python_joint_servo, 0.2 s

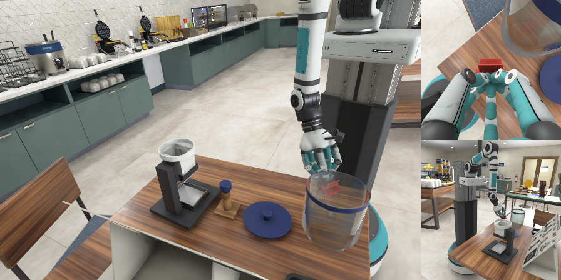R joints -4 58 123 -65 -30 143, 459 142 848, 17 47 -87, 31 -86 -40, 3, tips 0 -11 145, 11 -4 145, 6 11 145, -3 4 141, -12 -2 145. Torso joints 849. Base. Camera 1093 398 1347, -54 -69 -48, -75 65 -10
arm.servo_j([-0.067, 1.008, 2.141, -1.140, -0.526, 2.494])
arm.gripper.move(0.003)
arm.move_thumb(0.000, -0.011, 0.145)
arm.move_index(0.011, -0.004, 0.145)
arm.move_middle(0.006, 0.011, 0.145)
arm.move_ring(-0.003, 0.004, 0.141)
arm.move_little(-0.012, -0.002, 0.145)
torso.move(0.849)
base.move(0.000, 0.000, 0.000)

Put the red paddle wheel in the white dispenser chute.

arm.servo_j([-0.066, 0.983, 2.154, -1.165, -0.522, 2.520])
arm.gripper.move(0.000)
arm.move_thumb(0.000, 0.002, 0.137)
arm.move_index(-0.008, 0.002, 0.132)
arm.move_middle(-0.003, -0.006, 0.133)
arm.move_ring(0.004, -0.006, 0.133)
arm.move_little(0.007, 0.002, 0.133)
